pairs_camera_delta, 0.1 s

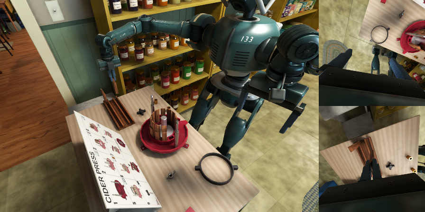R -262 -155 927, 3 75 66, 89 -32 32, 6. L 289 31 468, 4 75 66, -67 -47 57, 110. Base. Camera 1438, -4 -75 -66

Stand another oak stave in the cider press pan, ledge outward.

R: position x=+38 y=-4 z=-52 rotation rx=+0.5 ry=+5.2 rz=+4.0 grip=-6 | L: position x=+0 y=+0 z=+0 | base forward=+0 left=+0 turn_left=+0.0
